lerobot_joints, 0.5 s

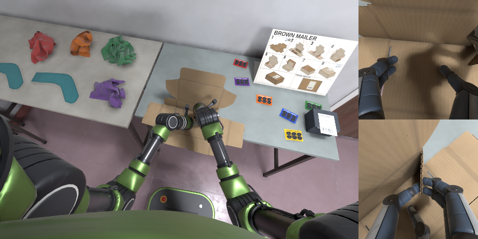R joints -27 2 95 -8 -50 151, 559 -63 830, 35 -31 -88, -67 -74 0, 0, tips 0 0 143, 12 15 145, -12 15 146. L joints -17 -5 95 37 -56 77, 538 46 802, 59 0 -81, -9 -99 -6, 88, tips 0 54 145, 12 -49 146, -12 -54 146. Torso joints 656. Base. Camera 92 9 1642, 46 8 -88, 17 -99 0
{"right_j1.pos": -26.5, "right_j2.pos": 2.0, "right_j3.pos": 94.5, "right_j4.pos": -7.7, "right_j5.pos": -49.5, "right_j6.pos": 150.9, "right_grip.pos": 0, "right_thumb_x.pos": 0.0, "right_thumb_y.pos": 0.1, "right_thumb_z.pos": 142.8, "right_index_x.pos": 11.5, "right_index_y.pos": 15.3, "right_index_z.pos": 144.5, "right_middle_x.pos": -11.5, "right_middle_y.pos": 14.9, "right_middle_z.pos": 145.6, "left_j1.pos": -17.3, "left_j2.pos": -4.7, "left_j3.pos": 95.2, "left_j4.pos": 36.7, "left_j5.pos": -55.9, "left_j6.pos": 76.6, "left_grip.pos": 70, "left_thumb_x.pos": 0.0, "left_thumb_y.pos": 54.0, "left_thumb_z.pos": 144.8, "left_index_x.pos": 11.5, "left_index_y.pos": -49.2, "left_index_z.pos": 146.4, "left_middle_x.pos": -11.5, "left_middle_y.pos": -54.0, "left_middle_z.pos": 146.0, "t1.pos": 655.6, "forward.pos": 0.0, "left.pos": 0.0, "turn_left.pos": 0.0}

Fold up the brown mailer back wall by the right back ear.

{"right_j1.pos": -26.3, "right_j2.pos": 2.2, "right_j3.pos": 92.8, "right_j4.pos": -6.7, "right_j5.pos": -48.5, "right_j6.pos": 150.6, "right_grip.pos": 0, "right_thumb_x.pos": 0.0, "right_thumb_y.pos": 21.1, "right_thumb_z.pos": 127.8, "right_index_x.pos": 11.5, "right_index_y.pos": -3.7, "right_index_z.pos": 138.5, "right_middle_x.pos": -11.5, "right_middle_y.pos": 0.9, "right_middle_z.pos": 139.6, "left_j1.pos": -17.4, "left_j2.pos": -4.4, "left_j3.pos": 93.7, "left_j4.pos": 36.1, "left_j5.pos": -55.2, "left_j6.pos": 76.8, "left_grip.pos": 69, "left_thumb_x.pos": 0.0, "left_thumb_y.pos": 52.0, "left_thumb_z.pos": 145.9, "left_index_x.pos": 11.5, "left_index_y.pos": -51.2, "left_index_z.pos": 146.4, "left_middle_x.pos": -11.5, "left_middle_y.pos": -51.0, "left_middle_z.pos": 147.1, "t1.pos": 654.6, "forward.pos": 0.2, "left.pos": 0.0, "turn_left.pos": 0.0}
